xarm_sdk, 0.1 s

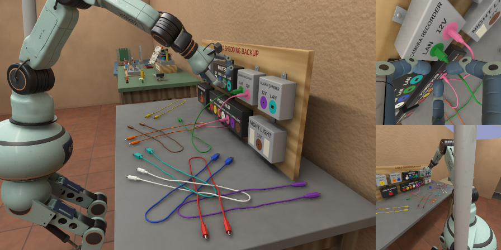R 634 -304 251, 75 -1 -66, -66 -6 -75, 27, tips 0 -21 133, 18 11 133, -19 11 133. Base. Camera 302 -1107 424, 22 91 -35, 97 -25 -4
arm.set_servo_cartesian([633.9, -304.5, 251.3, -131.7, -3.0, -88.3])
arm.set_gripper_position(160)
arm.move_thumb(0.0, -21.3, 132.6)
arm.move_index(18.2, 10.8, 132.9)
arm.move_middle(-18.7, 10.8, 132.9)
base.move(0.0, 0.0, 0.0)

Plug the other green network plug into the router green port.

arm.set_servo_cartesian([607.0, -274.5, 249.9, -133.4, -4.2, -80.4])
arm.set_gripper_position(162)
arm.move_thumb(0.0, -21.7, 132.2)
arm.move_index(18.0, 10.6, 132.8)
arm.move_middle(-18.4, 10.6, 132.7)
